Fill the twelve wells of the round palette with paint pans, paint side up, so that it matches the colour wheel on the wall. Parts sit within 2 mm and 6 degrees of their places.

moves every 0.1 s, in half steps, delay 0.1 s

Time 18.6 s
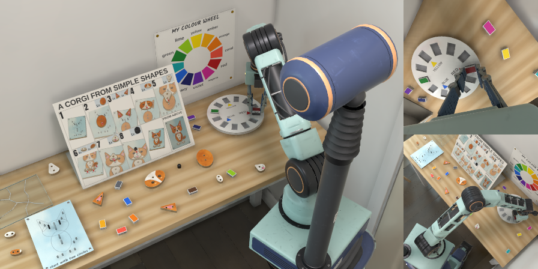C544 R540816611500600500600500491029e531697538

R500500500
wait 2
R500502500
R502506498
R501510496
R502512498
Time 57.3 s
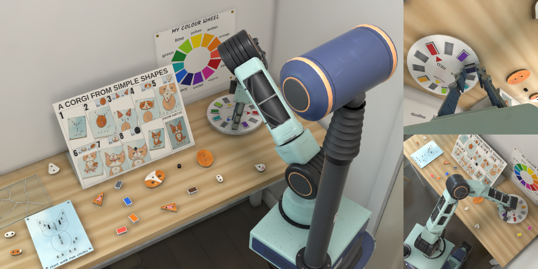C544 R520816593483599501491500400029e515693524

R500510502
R500512500
R500512500
R500512500
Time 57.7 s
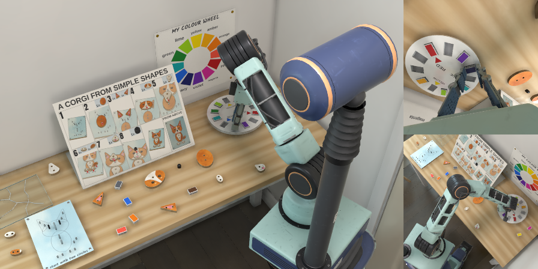C544 R520818593483599501491500400029e515694525

R498508500
R498504498
hold
hold
R500500500
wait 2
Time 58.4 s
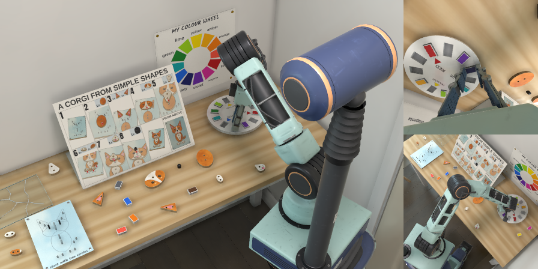C544 R520819593483599501491500400029e515695525

hold
R500500500500500500510
R500500500500500500508
hold
hold
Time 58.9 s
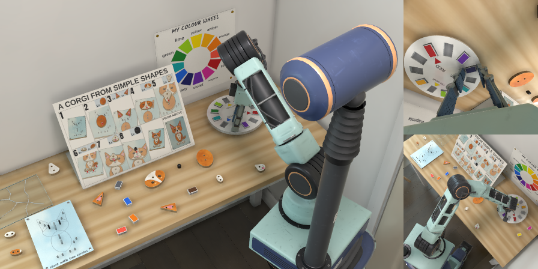C544 R520819593483599501491500400037e515695525

R500498500
R498488498
R504474501
R522464508
R545464519500498500517
